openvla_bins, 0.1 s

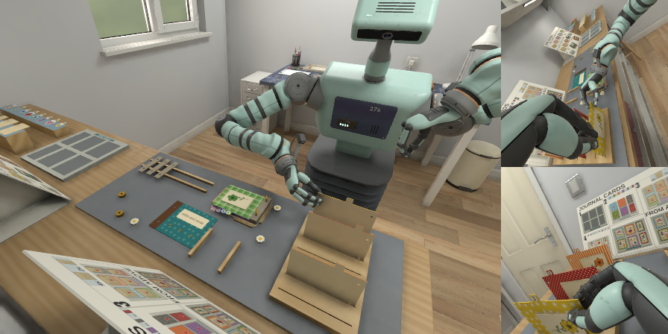R 176 80 624, 82 55 -16, -48 50 -72, 8, tips 13 27 104, 17 48 105, 4 48 105. L 362 -37 562, -2 81 59, 100 -2 6, 0, tips 12 -34 104, 18 -42 105, 4 -41 105. Base. Camera 1345, 2 -81 -58

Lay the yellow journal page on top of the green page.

128 128 128 128 128 128 0 128 129 128 128 128 128 128 127 128 128 128 128 128 128 128 0 128 128 128 128 128 128 128 128 128 128 128 128
